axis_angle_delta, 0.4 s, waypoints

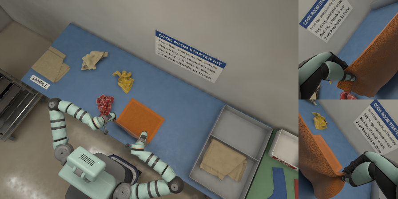R 424 -145 252, 5 0 -100, 99 16 5, 0, tips 12 33 104, 18 41 105, 4 35 101. L 428 107 239, 5 0 -100, -98 19 -5, 0, tips 13 -34 106, 19 -45 106, 3 -41 106. Base. Camera 237 -335 1707, 28 19 -94, 51 -86 -2

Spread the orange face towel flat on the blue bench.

right position: 0.3 0.0 -0.2; rotation: -0.53 0.84 -0.06 0.2; thumb: 0.6 3.3 -2.0; index: -0.4 -2.5 -1.5; middle: 0.0 -0.5 -0.3
left position: 0.4 0.0 -0.2; rotation: -0.61 0.79 0.01 0.2; thumb: 0.5 -4.2 -2.4; index: -0.5 2.8 -1.7; middle: 0.2 1.4 -0.9
